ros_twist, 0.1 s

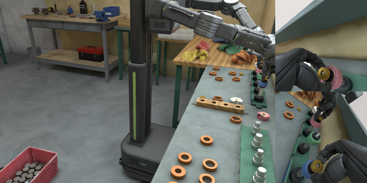R 612 -157 142, 0 -2 -100, 41 91 -2, 31, tips 12 18 104, 20 61 105, 5 61 106, -8 33 54, -18 33 48. L 607 46 136, -1 -1 -100, -67 -74 1, 31, tips 13 -17 104, 20 -61 105, 6 -61 105, -8 -34 55, -18 -33 50. Base. Camera 442 -1352 563, -35 83 -43, 92 39 0

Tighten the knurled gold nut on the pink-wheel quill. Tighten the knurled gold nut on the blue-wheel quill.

right_twist: {linear: {x: 0.001, y: -0.005, z: -0.003}, angular: {x: 0.03, y: -0.07, z: 0.17}}
right_gripper: {position: 0.030}
right_thumb: {thumb_x: 0.000, thumb_y: 0.000, thumb_z: 0.000}
right_index: {index_x: 0.000, index_y: 0.000, index_z: 0.000}
right_middle: {middle_x: 0.000, middle_y: 0.000, middle_z: 0.000}
right_ring: {ring_x: 0.000, ring_y: 0.000, ring_z: 0.000}
right_little: {little_x: 0.000, little_y: 0.000, little_z: 0.000}
left_twist: {linear: {x: 0.001, y: -0.016, z: 0.037}, angular: {x: -0.02, y: -0.07, z: 1.54}}
left_gripper: {position: 0.031}
left_thumb: {thumb_x: 0.000, thumb_y: 0.000, thumb_z: 0.000}
left_index: {index_x: 0.000, index_y: 0.000, index_z: 0.000}
left_middle: {middle_x: 0.000, middle_y: 0.000, middle_z: 0.000}
left_ring: {ring_x: 0.000, ring_y: 0.000, ring_z: 0.000}
left_little: {little_x: 0.000, little_y: 0.000, little_z: 0.000}
cmd_vel: {linear: {x: 0.000, y: 0.000}, angular: {z: 0.00}}
